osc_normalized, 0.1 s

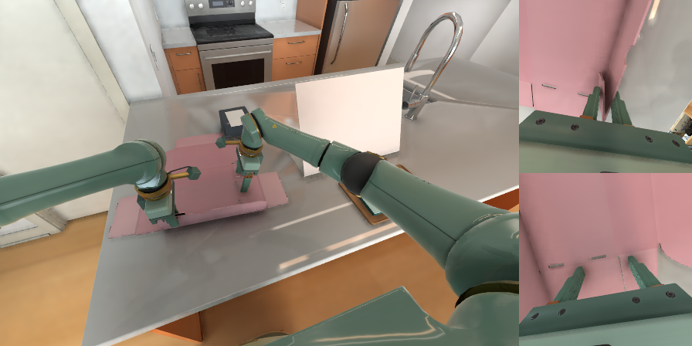R 565 -108 17, 2 25 -97, 100 -7 0, 78. L 456 103 53, 0 1 -100, -100 5 0, 21. Base. Camera 124 -25 521, 65 -22 -73, -32 -95 0

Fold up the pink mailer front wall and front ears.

[0.000, 0.000, 0.000, 0.000, 0.000, 0.000, -0.45, 0.003, -0.002, -0.001, -0.006, 0.003, 0.000, 0.81, 0.000, 0.000, 0.000]
